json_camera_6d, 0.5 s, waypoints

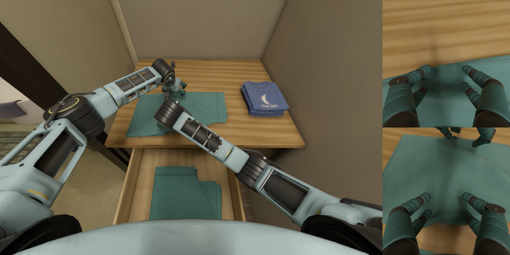R -90 -38 616, -12 1 99, 98 -17 12, 58, tips 19 -37 131, 19 37 131, -19 36 131, -19 -37 131. L -82 -198 723, 10 3 99, 98 15 -10, 57, tips 19 37 131, 19 -36 132, -19 -37 131, -19 37 131. Base. Head 0 55. Camera 692, 0 -57 -82
{"right": {"position": [-0.090, -0.038, 0.616], "rotation": [-0.174, -0.985, -0.015, 0.978, -0.174, 0.118], "gripper": 0.058, "thumb": [0.019, -0.037, 0.131], "index": [0.019, 0.037, 0.131], "middle": [-0.019, 0.036, 0.131], "ring": [-0.019, -0.037, 0.131]}, "left": {"position": [-0.082, -0.198, 0.723], "rotation": [0.151, -0.988, 0.019, 0.983, 0.148, -0.105], "gripper": 0.057, "thumb": [0.019, 0.037, 0.131], "index": [0.019, -0.036, 0.132], "middle": [-0.019, -0.037, 0.131], "ring": [-0.019, 0.037, 0.131]}, "base": [0.000, 0.000, 0.000], "head": [0.000, 0.960]}

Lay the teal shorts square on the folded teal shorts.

{"right": {"position": [-0.089, -0.025, 0.634], "rotation": [-0.174, -0.985, -0.015, 0.978, -0.174, 0.118], "gripper": 0.059, "thumb": [0.019, -0.037, 0.131], "index": [0.019, 0.037, 0.131], "middle": [-0.019, 0.037, 0.131], "ring": [-0.019, -0.037, 0.131]}, "left": {"position": [-0.082, -0.183, 0.744], "rotation": [0.151, -0.988, 0.019, 0.983, 0.148, -0.104], "gripper": 0.057, "thumb": [0.019, 0.037, 0.131], "index": [0.019, -0.037, 0.132], "middle": [-0.019, -0.037, 0.131], "ring": [-0.019, 0.037, 0.131]}, "base": [0.000, 0.000, 0.000], "head": [0.001, 0.960]}
